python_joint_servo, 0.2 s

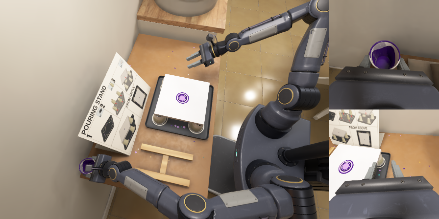R joints 65 34 57 112 -37 5 157, 553 -277 179, 74 35 -58, 42 -91 -1, 42. L joints 24 71 22 49 75 -17 68, 810 383 52, 80 19 -57, 24 -97 0, 62. Torso joints 514. Base. Camera 471 313 838, 14 -39 -91, -93 -37 2
right.servo_j([1.139, 0.595, 0.996, 1.960, -0.647, 0.079, 2.745])
right.gripper.move(0.042)
left.servo_j([0.424, 1.245, 0.390, 0.848, 1.314, -0.303, 1.184])
left.gripper.move(0.062)
torso.move(0.514)
base.move(0.000, 0.000, 0.000)

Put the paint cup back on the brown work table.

right.servo_j([1.139, 0.595, 0.997, 1.960, -0.647, 0.080, 2.745])
left.servo_j([0.422, 1.250, 0.391, 0.842, 1.327, -0.306, 1.169])
left.gripper.move(0.092)
